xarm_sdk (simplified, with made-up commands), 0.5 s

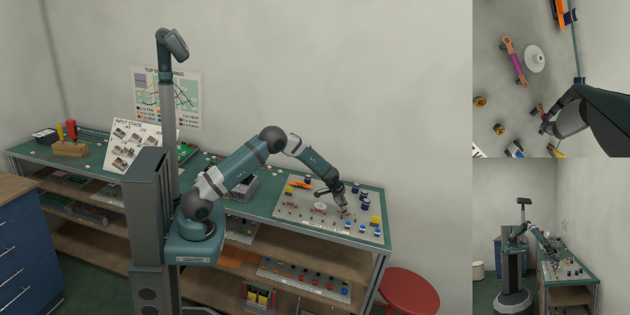R 696 266 50, 46 -37 -81, 31 92 -25, 0, tips 15 35 125, 16 57 126, 6 44 66. Base. Camera 180 -843 867, 1 89 -45, 100 1 4
arm.set_servo_cartesian([695.9, 265.6, 49.9, -162.9, 32.4, 170.4])
arm.set_gripper_position(1)
arm.move_thumb(15.1, 35.5, 124.6)
arm.move_index(15.9, 57.1, 125.7)
arm.move_middle(6.4, 44.1, 66.2)
base.move(0.0, 0.0, 0.0)

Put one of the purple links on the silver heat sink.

arm.set_servo_cartesian([580.6, 296.6, 90.5, -159.0, 31.9, 183.5])
arm.set_gripper_position(0)
arm.move_thumb(16.1, 44.6, 121.6)
arm.move_index(16.9, 48.2, 122.8)
arm.move_middle(6.5, 45.2, 62.2)
